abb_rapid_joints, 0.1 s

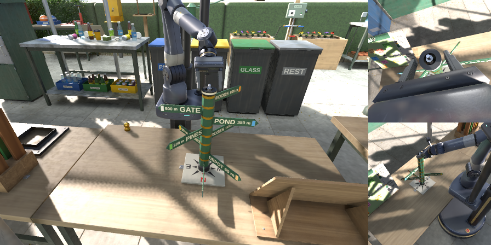R joints -41 0 109 -47 36 -115, 442 204 435, 76 9 -64, 11 -99 0, 72. Torso joints 439. Base. Camera 1167 200 729, -84 -11 -54, -13 99 0
MoveAbsJ [-40.8,0.4,108.9,-47.3,35.7,-114.8], vmax, fine, tool0;
g_MoveTo 71.9;
Set_torso [438.9];
Set_base [0.0,0.0,0.0];

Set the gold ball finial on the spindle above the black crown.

MoveAbsJ [-43.9,-4.7,108.9,-44.3,41.5,-117.2], vmax, fine, tool0;
Set_base [0.0,-0.1,0.0];
